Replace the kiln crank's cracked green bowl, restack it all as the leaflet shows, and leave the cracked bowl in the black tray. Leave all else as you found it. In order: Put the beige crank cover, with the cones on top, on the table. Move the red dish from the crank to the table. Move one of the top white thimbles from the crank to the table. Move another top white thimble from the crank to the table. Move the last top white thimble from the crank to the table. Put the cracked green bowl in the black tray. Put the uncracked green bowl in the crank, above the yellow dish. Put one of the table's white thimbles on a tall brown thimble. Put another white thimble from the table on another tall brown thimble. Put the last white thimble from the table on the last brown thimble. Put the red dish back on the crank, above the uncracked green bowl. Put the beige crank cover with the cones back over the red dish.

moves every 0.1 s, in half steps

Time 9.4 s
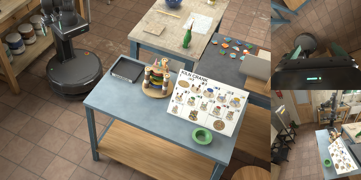C548 R372821666500600500421500439110e379728752

R501498503
E496510
E486536
E472569
E461596
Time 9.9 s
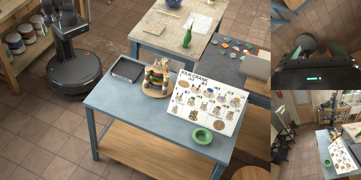C548 R372820666500600500421500439110e379728752

E457606
E462596
E473566
hold
hold
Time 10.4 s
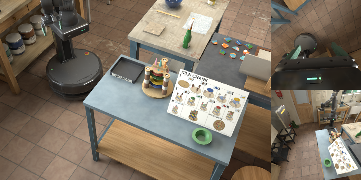C548 R372820666500600500421500439110e378728752

hold
hold
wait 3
R500494502
R500482502e500482500
R500466502e500464498
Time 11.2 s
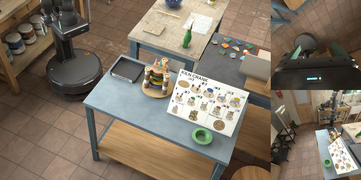C548 R372819666500600500421500439110e378727753

R502456500e500456500
R502448502e500458502
R502448502e499458504
R500456502e500458500
R500458500e500458500
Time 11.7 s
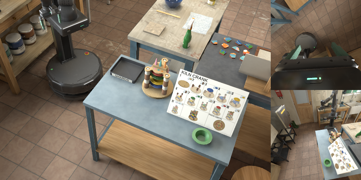C548 R372807666500600500421500439110e378715753

R500458502e500458500
R502458502e500458500
R502458502e500458500
R500464502e500460498
R500476502e501464496
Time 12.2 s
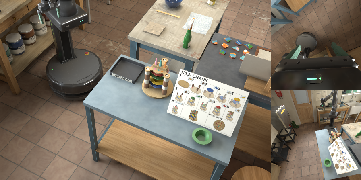C548 R372795666500600500421500439110e378704753

hold
hold
hold
hold
hold
hold
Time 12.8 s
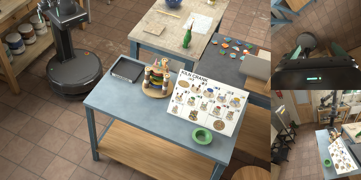C548 R372794666500600500421500439110e379701752

B501497501
B503492504
B505487506
B507482508
B509477511
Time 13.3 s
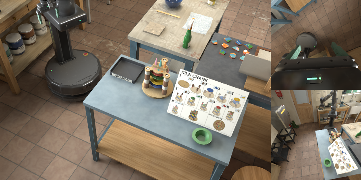C548 R371794662500600500422500437110e376701748

B511473513
B513469515
B515465517
B516460519
B517456521
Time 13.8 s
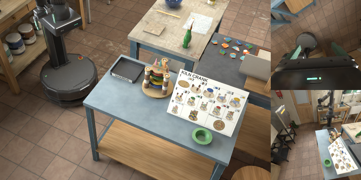C548 R370794645500600500426500433110e369701731

B519453522
B521450524
B522446526
B524443527
B525441528
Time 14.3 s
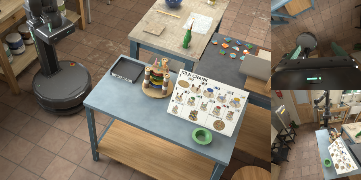C548 R368794619500600500433500426110e360701705

B526439529
B526437530
B527436531
B528434532
B528433532
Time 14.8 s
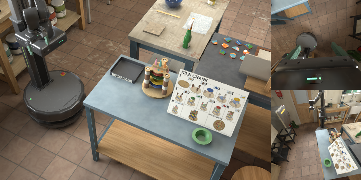C548 R371794587500600500442500419110e352701671

B528432532
B528432532
B529433532
B529433532
B528434532
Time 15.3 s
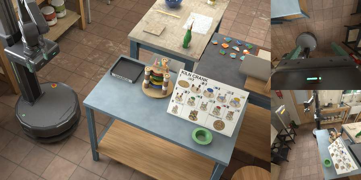C548 R377794553500600500452500412110e349701634

B527435532
B527436531
B526438529
B525440528
B524443528
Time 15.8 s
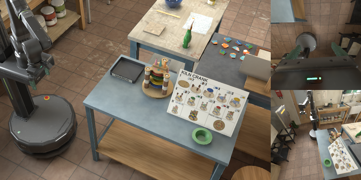C548 R387794522500600500463500407110e349701600

B522445527
B521448524
B520452523
B519456521
B517459520
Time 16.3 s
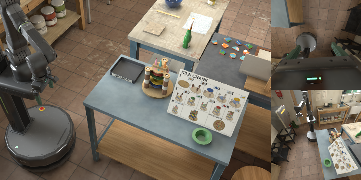C548 R398794499500600500472500404110e353701573

B515463518
B513467516
B511471513
B509476511
B508481509
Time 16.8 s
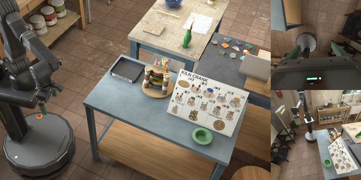C548 R405794485500600500477500403110e356701556

B506485507
B504490505
hold
B501498502
B501494507
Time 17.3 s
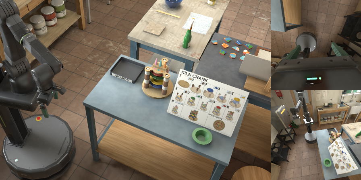C548 R408794482500600500479500402110e357701552

B503489513
B505483520
B507478527
B508473534
B510468539
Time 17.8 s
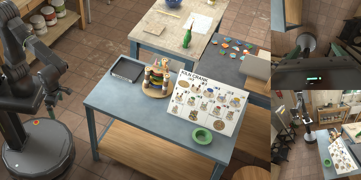C548 R416794479500600500487500401110e360701544

B512463545
B513459551
B515455556
B517451561
B518447566
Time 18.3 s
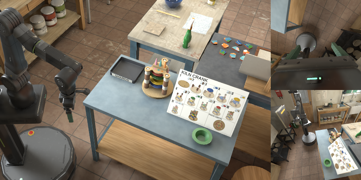C548 R434793475500600500505500400110e369701528

B519444570
B520441573
B521439576
B522437578
B523436580
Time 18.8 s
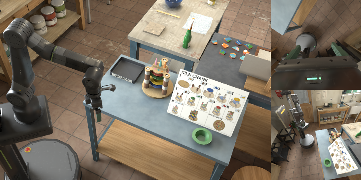C548 R463794476500600500532500405110e386701508

B524435582
B524434583
B524433584
B524433583
B524434582
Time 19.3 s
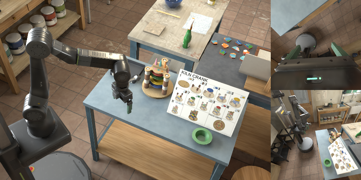C548 R498794488500600500563500422110e411701493

B523435581
B522437580
B522439577
B521441574
B519443570
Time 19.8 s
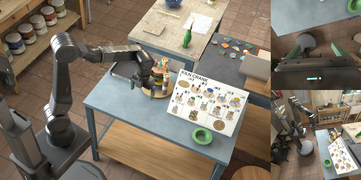C548 R520794506500600500582500442110e438701487

B518447566
B517450562
B516454558
B514458553
B512462547
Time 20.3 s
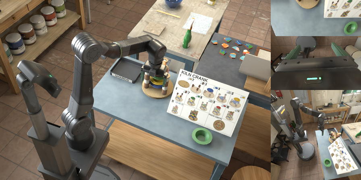C548 R536794527500600500593500464110e460701488

B510467541
B509472535
B507477529
B505482522
B503487515
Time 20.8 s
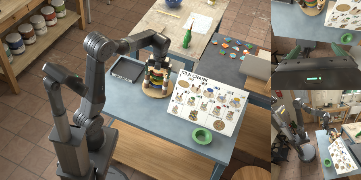C548 R542794541500600500597500477110e471701491

B502492509
hold
hold
hold
hold
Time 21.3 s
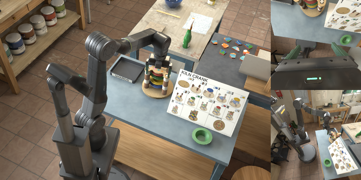C548 R543794542500600500598500479110e473701491

hold
hold
R499500508500494500460
R502502519500486500460
R506506533500478500460
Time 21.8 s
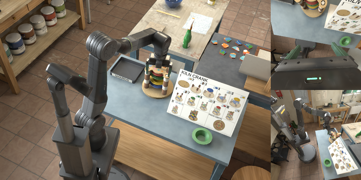C548 R543794544500600500599500484110e474702493

R509508547500470500500
R510512551500464500460
R509510554502462499461
R509510554502464499500
R509510554500464500500
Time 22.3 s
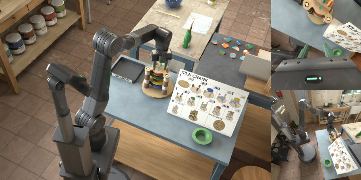C548 R546797558500600500599500516046e480706503

R509510554500462500500
R511510553502462499500
R511510553502464499500
R509510554500464500500
R509510554500464500500
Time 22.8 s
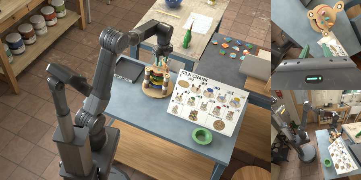C548 R550800573500600499587500550046e485711514

R510510551502462499500
R508510552503462500500
R509510554500464500500
R511510553500464500500
R510510551502464499500
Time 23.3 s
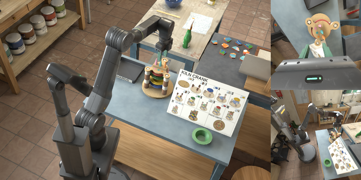C548 R553803589500600499563501577046e490719525

R507510548502466499500
R505510542500470500500
R504514528500480500500
R503516513502490499500
R500510503
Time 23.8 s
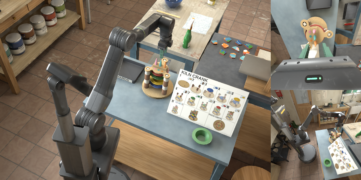C548 R555807598500600499544500590046e493725533

R497502500
hold
hold
R499498498
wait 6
R495496497
hold
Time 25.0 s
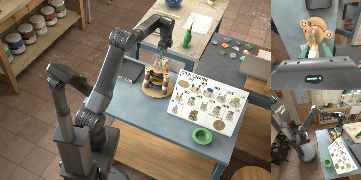C548 R555808599500600500544500590046e493725533

hold
hold
R489520496
R482544494501498502500
R485562497
